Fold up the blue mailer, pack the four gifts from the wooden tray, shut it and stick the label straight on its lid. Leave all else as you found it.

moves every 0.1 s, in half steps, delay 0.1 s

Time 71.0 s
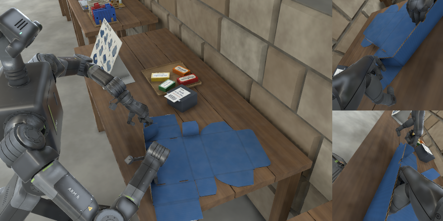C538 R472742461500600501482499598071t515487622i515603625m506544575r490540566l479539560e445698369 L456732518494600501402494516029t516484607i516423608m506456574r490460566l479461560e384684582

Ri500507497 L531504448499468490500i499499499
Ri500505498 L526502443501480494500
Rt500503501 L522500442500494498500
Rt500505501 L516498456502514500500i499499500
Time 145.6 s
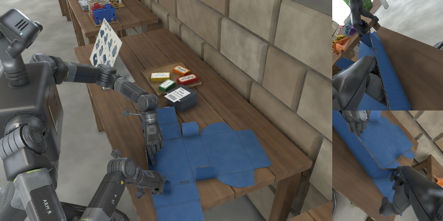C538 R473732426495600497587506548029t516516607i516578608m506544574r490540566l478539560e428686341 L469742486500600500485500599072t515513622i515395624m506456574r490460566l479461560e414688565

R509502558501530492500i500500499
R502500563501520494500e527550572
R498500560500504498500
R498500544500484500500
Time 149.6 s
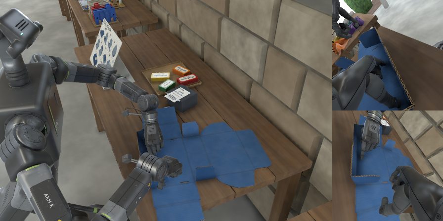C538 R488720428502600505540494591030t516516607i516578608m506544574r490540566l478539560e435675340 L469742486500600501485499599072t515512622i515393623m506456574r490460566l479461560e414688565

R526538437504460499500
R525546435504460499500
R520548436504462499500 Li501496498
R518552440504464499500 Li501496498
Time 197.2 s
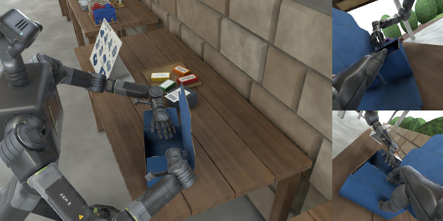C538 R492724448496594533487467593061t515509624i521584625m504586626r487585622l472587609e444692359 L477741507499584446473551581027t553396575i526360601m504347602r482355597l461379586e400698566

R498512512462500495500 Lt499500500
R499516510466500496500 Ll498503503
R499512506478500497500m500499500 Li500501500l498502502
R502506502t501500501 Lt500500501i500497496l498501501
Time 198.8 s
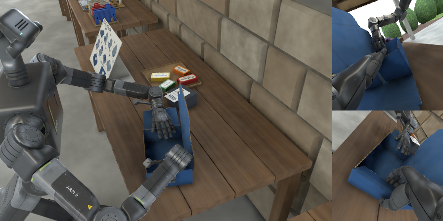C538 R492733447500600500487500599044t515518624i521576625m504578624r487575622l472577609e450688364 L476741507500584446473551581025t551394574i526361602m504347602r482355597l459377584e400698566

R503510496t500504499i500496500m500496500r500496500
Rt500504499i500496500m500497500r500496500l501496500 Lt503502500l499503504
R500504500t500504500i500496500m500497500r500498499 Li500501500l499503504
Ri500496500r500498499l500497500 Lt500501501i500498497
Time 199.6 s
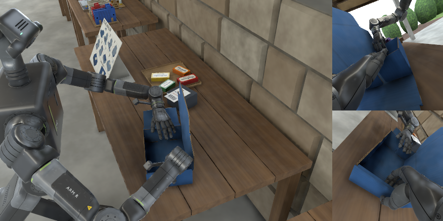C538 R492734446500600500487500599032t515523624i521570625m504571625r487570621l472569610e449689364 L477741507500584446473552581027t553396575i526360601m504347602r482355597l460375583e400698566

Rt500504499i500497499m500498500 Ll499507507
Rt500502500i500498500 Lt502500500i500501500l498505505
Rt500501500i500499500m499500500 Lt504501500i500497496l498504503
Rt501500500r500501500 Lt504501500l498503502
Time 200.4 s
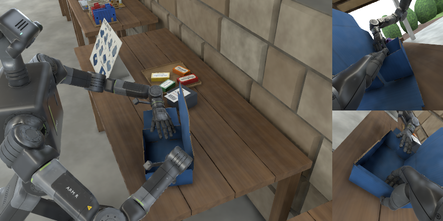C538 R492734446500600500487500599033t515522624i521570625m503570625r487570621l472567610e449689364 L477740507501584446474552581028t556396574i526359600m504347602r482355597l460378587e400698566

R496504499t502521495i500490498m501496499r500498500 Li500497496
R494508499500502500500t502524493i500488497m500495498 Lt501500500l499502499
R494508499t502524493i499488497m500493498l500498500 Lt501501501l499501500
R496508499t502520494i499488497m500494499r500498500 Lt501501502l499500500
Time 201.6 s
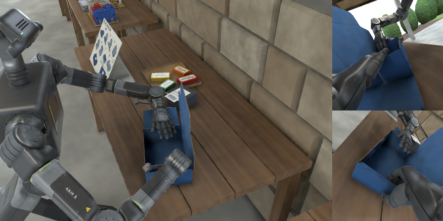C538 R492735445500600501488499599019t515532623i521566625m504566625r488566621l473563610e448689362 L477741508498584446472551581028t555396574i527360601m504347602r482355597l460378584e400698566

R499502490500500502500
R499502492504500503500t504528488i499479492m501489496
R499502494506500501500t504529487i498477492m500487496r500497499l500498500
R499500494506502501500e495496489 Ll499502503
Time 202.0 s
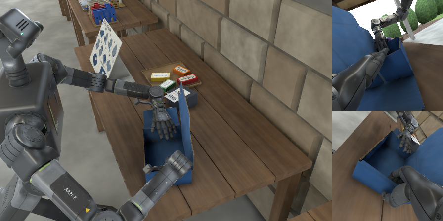C538 R492735444500600503488497599013t515535622i521563625m505564624r488564620l473562610e448689361 L477741507499584446472551581028t556396575i526360601m504347602r482355597l460378585e400698566

Rt505528487i499478492m500489496r500498500l500497500
R500498502502500500500t505527487i500480492m500491497l500497500
Rm500491497r500498500
Rt505527486i499480491m501490496r500498500l500497500
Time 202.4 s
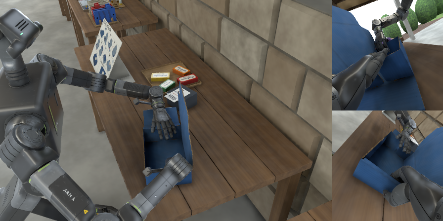C538 R491736443499600505489495599003t515540621i522558624m504558624r488562620l473559610e447688360 L477741507499584446472551581028t556396575i526360601m504347602r482355597l460377585e400698566

Rt504529486i497480491m501490496l500497499
R500502502496500499500r500498500l500497499
R502506502490500499500 Lt501501500
R502510502
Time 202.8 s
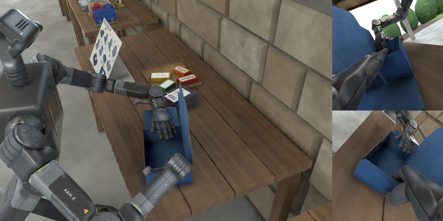C538 R491735443499600503488497599003t515539622i518557624m505558624r488559620l472558609e447688360 L477741507499584446472551581028t555396575i526360601m504347602r482355597l460377585e400698566

R502512502 Lt502501500l500502503
R502514500t506530485r500498500 Lt501500501
Lt502501501
hold
Lt502501500l499502503
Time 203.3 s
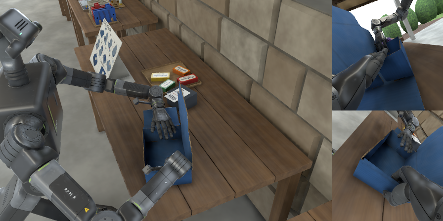C538 R491736443500600501488499599003t515539622i518557624m505557624r488558620l472557609e448688361 L477740507499584446472551581028t555396575i526360601m504347602r482355597l460376584e400698566

Ll499503504
Rt503519492i501488495m500494497l500499500
Rt500503499i500498500m500499500r500499500l500499500 Ll500506506
Rt500499500i500501500m500501500r500501500l500501500 Ll500506506
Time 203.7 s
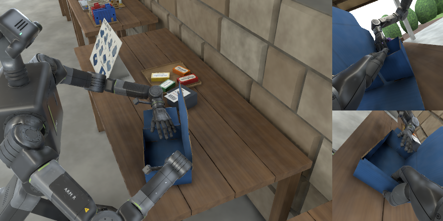C538 R491736443500600501488499599003t515539622i518557624m504557624r488558620l472557609e448688361 L477740507500584446473551581028t556397574i526360601m504347602r482355597l460376584e400698566

Rt500499500i500502500m500502500r500502500l500502500 Ll500504504
Rt500499500i500502500m500502500r500503500l500503500 Ll499501502
Rt500498500i500502500m500503500r500503500l500503500 Ll499502502
Rt500494500i500506500m500506500r500505500l500507500 Lt500500501l499502503
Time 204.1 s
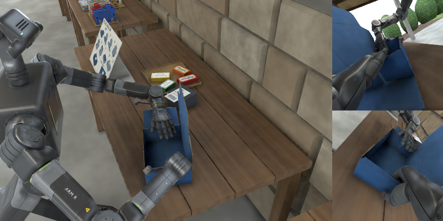C538 R491737443500600501488499599009t514536623i518560624m504560624r488560620l472559609e448689361 L477741507499584446473551581028t556396574i526359601m504347602r482355597l460377585e400698566

R500500500498500500500t501492501i501508500m500506501r500505501l500508500
Ri502505500l500507500
R500498502t500497501i502502501r500502501
R498494502t500499501 Ll499505505
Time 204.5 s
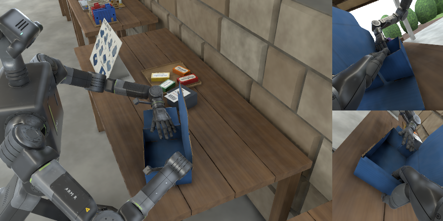C538 R491738443500600500488500599022t515529623i519567624m504566625r488565621l472567609e448689361 L477740507500584446473552581028t557397574i526359601m504347602r482355597l460376584e400698566

R496486503500502500500i501499501r500501500 Ll499505506
R494470503l501500500 Ll499504504
R496444503500502500500 Ll499502502
R494424499 Li500501500
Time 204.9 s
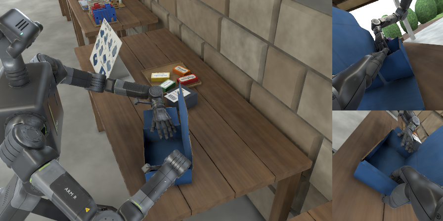C538 R491735444500600500489500599023t515528624i521566626m504566625r488566622l472569609e448688361 L477740507500584446473552581028t557396575i526359601m504347602r482355597l460376584e400698566

R485412494 Li500497496
R480420485500500500500
R489456476
R498492471 Lt499500500
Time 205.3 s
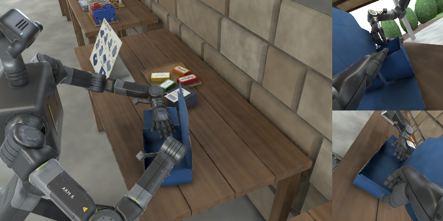C538 R488718442500600500490500599023t515528624i521566626m504566625r488567622l473569609e449682357 L477740507501584446473552581028t557397575i526360601m504347602r482355597l460377585e400698566

R502516482
R503524496 Ll500503502
R501526504 Lt499500500i500501500l500503502
R499524504i500501500 Lt499499500i501497496l500503501
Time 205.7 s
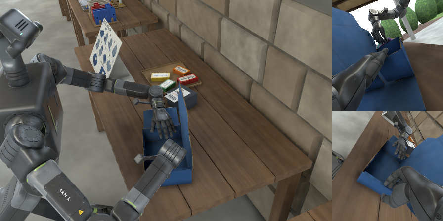C538 R488719439500600500490500599023t515528624i521565626m504566625r488567622l473569609e447682355 L477740507501584446473552581028t555396574i526359601m504347602r482355597l460377585e400698566

R500530502 Lt501500500
R500536498i500505501 Lt499499500l500502500
R501542496i500507502 Lt501501501l500500499
R501542494i501509503m499504502 Ll499498497
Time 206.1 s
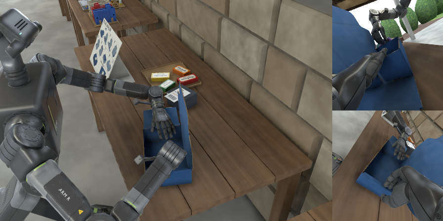C538 R487720440500600502489498599019t515528624i521561623m504564624r488567622l473569609e447683355 L476741508499584446472551581027t554395573i527359601m504347602r482355597l460379585e400698566

R501544492i501511504m499505503 Li500501500l499501501
Ri501512504m499506503 Lt503502502i500497496
Ri500514505m499507504
R501536492i500516505m499507504 Lt503502502l500498498
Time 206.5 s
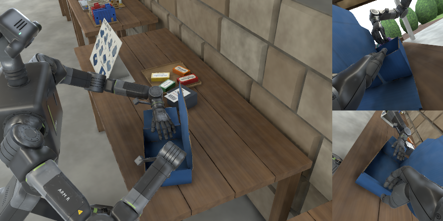C538 R488721441501600503490497599019t515528624i521560622m504563623r488567622l473569609e447683355 L476741507498584446472551581026t553395574i526361602m504347602r482355597l460378584e401698566

R501516492i500517505m499508504 Lt503502502l500501502
R501500492i500518505m500508504 Li500501500
R501490496i501517503 Lt503502502i500497496
R499484506i500501500 Lt503502501l500502503
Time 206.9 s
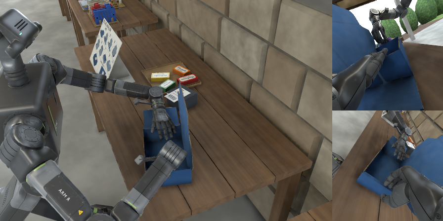C538 R488720439500600501489499599027t515528624i521572627m504567626r488567622l473569609e447682355 L477741507498584446472551581027t555396574i526360601m504347602r482355597l460377584e401698566

R497486522i500491498m500499500 Lt503502501l499500501
R498502528i500490498m500496498 Lt501501501
R506526519500496500500i500494498m500495498 Lt502502501i500501500l499501502
R513546510500494500500i500497499 Lt502501501i501498497l499503504
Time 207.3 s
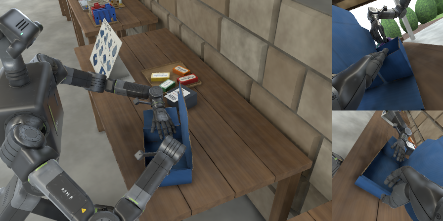C538 R487718442500600500489500599027t515528624i521569626m504569627r488567622l473569609e449682357 L477741507499584446472551581028t556396575i526359600m504347602r482355597l461376583e400698566

R516556504500494500500e502514514 Li501497496l499504505
R512550504500494500500 Ll498505505
R506526503 Lt501500500
R502508502 Ll498504504
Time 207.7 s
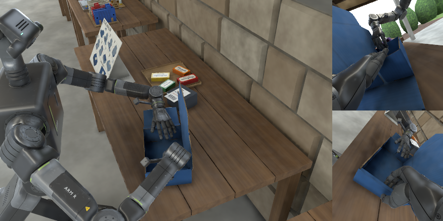C538 R490728444500600500485500599024t515528624i521566625m504566626r488567622l473569609e449685361 L477741507499584446472551581029t557397575i527360601m504347602r482355597l461377585e400698566

Ll499504504
Lt502501500l499502503
Lt501501500
Lt500500501i500497496l499503503
R498498500 Ll499504504
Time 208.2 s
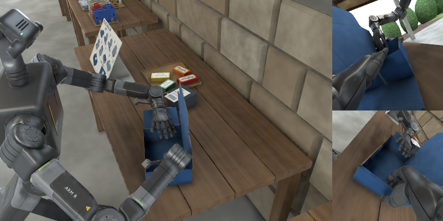C538 R490729444500600500485500599024t515528624i521566625m504566626r488567622l473569609e449686361 L477741507499584446473551581028t557397574i527360601m504347602r482355597l460377585e400698566

hold
Lt499500500
hold
Ll500502503
Lt501500500
Rt500501500m500497499r500499500l500498500 Lt502501500
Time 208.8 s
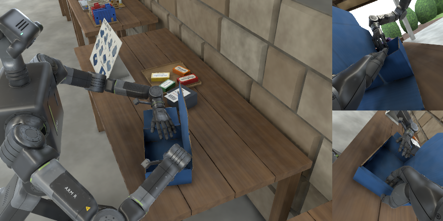C538 R490729444500600500485500599024t515528624i521566625m504566626r488567622l473569609e449686361 L477741507499584446473551581028t555396574i526360601m504347602r482355597l460377585e400698566

Rt500504500i500496500m500494499r500495500l500495500 L492496503t501500500l500503503
Rm500495500 L489474507501502508500t499500500l500502503
Rt500504500i500496500m500496500r500495500l500495500 L484448514499504506500l500502502e495472526
Rt500504500i500496500m500496500r500495500l500495500 L481426520500504502500l500500499
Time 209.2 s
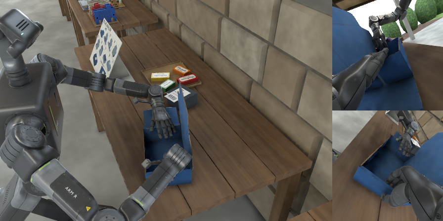C538 R490730444500600500485500599017t515531624i521563625m504561625r488563622l473564609e449686361 L476739508498585447472550582028t557396574i526360601m504347602r482355597l460379587e399697568

Rt500504500i500496500m500495500r500495500l500495500 L472418533l500499498
Rt500504500i500496500m500495500r500495500l500495500 L465420540
Rt500499500i500496500m500495500r500495500l500495500 L467430540
Ri500496500m501500500r500495500l500495500 L474448531
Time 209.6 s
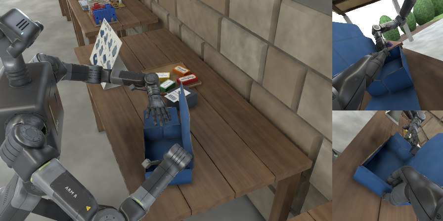C538 R490729444500600500485500599008t515534625i521559625m504557626r488557622l473558609e449686361 L471723514496585447473550582028t555396574i526359601m504347602r482355597l460378586e395690576

Ri500495500m500501500r500495500l500496500 L484470518l500499500
Ri500495500r500499500
R499498496500496500500t500505499i500499499m500498499r500499499l500498500 L487498492500496500500i500501500
R499498496500492500500t501514496i499497498m500496498r500498499 L474500484500492500500i500497496
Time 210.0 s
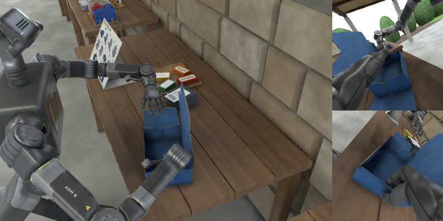C538 R490729444500600500485500599009t515531625i521554626m504557626r488553622l473553609e449686361 L467716519496585447473550582028t555396574i526359601m504347602r482355597l460377585e391686579

R499498496500490500500t502521493i499493496m500494497 L460498479500486500500e451486522
R497498496500488500500t502522492i499489496m500495498r500497499 L456498478500484500500
R497498494500488498500i499488495m501495498r500496498 L456498478500484500500
R499498494500488498500i499487495m501495498 L462498479498486500500
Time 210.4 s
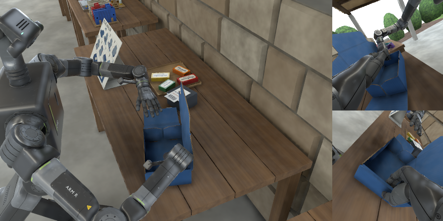C538 R490729443499600500478500598004t515536624i521556625m504554625r487552622l473552609e450685362 L461716515501585447466550580028t555396574i526359601m504347602r482355597l460377585e382684583

R501498494500490500500t501519493 L476498487
R501498496500490500500r501498499 Li500501500
R500500498 Li501497496
R498502498 L500498498
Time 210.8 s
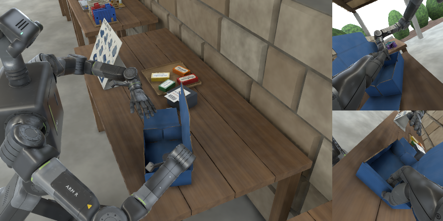C538 R490729442500600500470500596004t516536624i520556625m504554625r487551621l473552609e451685362 L456716513504584447461551577028t555396574i526360601m504347602r482355597l460377585e376682585

R498502498 L498498498
R498502498
hold
Li500501500
Li500497496
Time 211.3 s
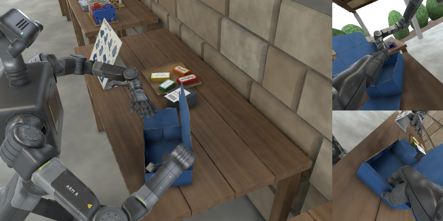C538 R490729442500600500470500595004t516536624i520556625m504554624r488551621l473552609e451685362 L456716512504584446461551577028t555396574i527359600m504347602r482355597l460377585e376682585

R503502496t499519493r500499500
R513498490
R524496483
R531496480 Li500501500
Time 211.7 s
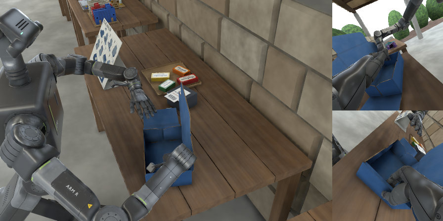C538 R491729442500600500469500595004t516536624i520556625m504554625r488551621l473552609e451685363 L456716513504584446461551577028t555396574i526359600m504347602r482355597l460377585e376682585

R531498480 Li500497496
R529498480
R522498483
R513502492500500500500
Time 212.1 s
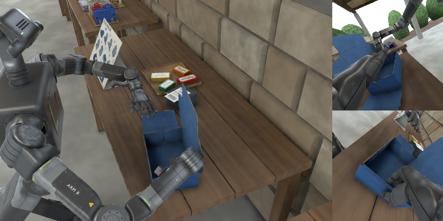C538 R498729438500600500469500595004t515535624i520555625m504554625r488552622l473552609e452684364 L456716512504584446461551577028t555396574i526360601m504347602r482355597l460377585e376682585

Li500501500
Li501498497
R498502498 Li501497496
hold
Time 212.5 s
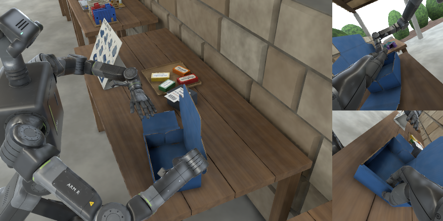C538 R499729437500600500469500595004t515535624i520555625m504554625r487552622l473552609e453684364 L456716512504584446461551577028t555396574i526360602m504347602r482355597l460377585e376682585

hold
Lt502500500i500497496
Lt516514509i499504504m500504505r501501502
Lt522541526i497517514m500516513r502508509l502502503
Lt505571542i496527519m500529519r503516514l505507508
Lt466588541i496526515m500533516r504529519l508512512
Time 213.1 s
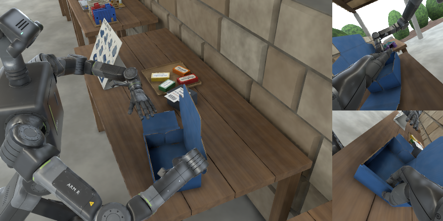C538 R499729437500600500469500595004t515535624i520555625m504554625r487552622l473552609e453684364 L456716512504584446461551577036t571411584i525367609m504353608r483357600l460377586e376682585

Lt445576524i498515507m500530510r503527515l509513511
Lt455545507i499505502r502520509
Lt476522498l503505504
Lt490509497l501503502
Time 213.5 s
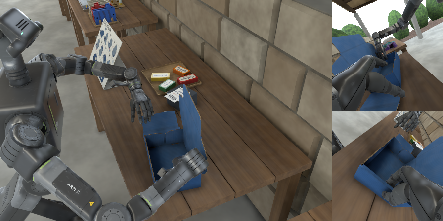C538 R499729437500600500469500595004t515535624i520555625m504554625r487552622l473552609e453684364 L456716512504584446461551577094t527504626i521397625m504391625r487389620l470392599e376682585

Lt495498500i501496499m500508501r500505501
Lt499487502i501506502m499510501r499509502l499507504
Lt501479504i502509503m499510501r498510502l498508504
Lt501481503i503510503m498506502r496510502l498508504
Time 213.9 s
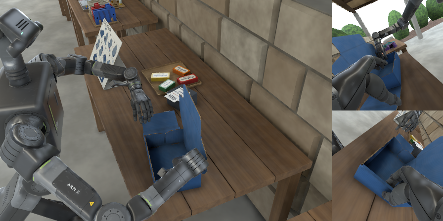C538 R499729437500600500469500595004t515535624i520555625m504554625r487552622l473552609e453684364 L456716512504584446461551577093t518506624i522395625m504400626r487397622l471396602e376682585

Lt501481501i502510502m498505501r497510501l498508503
Lt501481500i501510502m499506502r498510501l498508503
Lt502482499i499510501m500507501r500510500l498509503
Lt502482498i499510501m500507501r501509500l499509502
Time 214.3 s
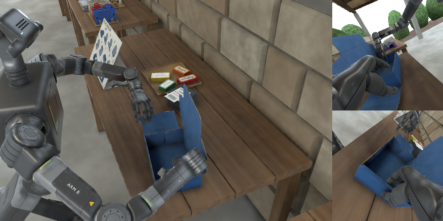C538 R499729437500600500469500595004t515535624i520555625m504554625r487552622l473552609e453684364 L456716512504584446461551577058t519481627i524410628m502407628r483410624l467407607e376682585

Lt502487498i499510500m500507500r501509500l499509502
Lt501491498i499510500m500507500r501508500l499509501
Li499510500m501507501r501507500l500509501
Li499510499m501506500r501507500l500509501
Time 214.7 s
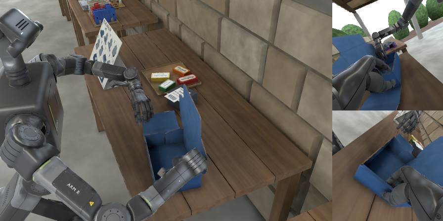C538 R499729437500600500469500595004t515535624i520555625m504554625r487552622l473552609e453684364 L456716512504584446461551577028t521463625i523423629m502417629r484422624l466419610e376682585

Rt499519493i500488495m500495497r501496498 Li499510499m500507500r501507500l501508500
L500498500502498500500t493501500i499519497m501512496r503510497l504504500
L508498517502492498500t493498500i499517497m501515496r502513497l507504499
L517496541505486495500m501512497l505508499
